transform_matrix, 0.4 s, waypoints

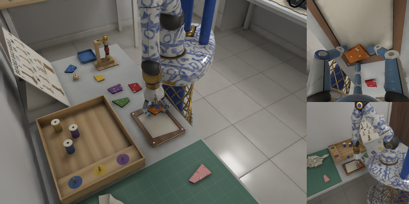R 335 2 31, -8 5 -100, -6 -100 -4, 57, tips 0 -36 147, 31 18 147, -33 19 147. Base. Camera 1060 195 808, -69 -19 -70, -27 96 0
matrix: 0.995 -0.059 -0.080 0.335 -0.056 -0.997 0.046 0.002 -0.083 -0.041 -0.996 0.031; gripper: 0.057; thumb: 0.000 -0.036 0.147; index: 0.031 0.018 0.147; middle: -0.033 0.019 0.147
base: 0.000 0.000 0.000

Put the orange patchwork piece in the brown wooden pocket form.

matrix: 0.996 -0.059 -0.072 0.329 -0.056 -0.997 0.048 0.004 -0.074 -0.044 -0.996 0.031; index: 0.032 0.018 0.146; middle: -0.032 0.019 0.147
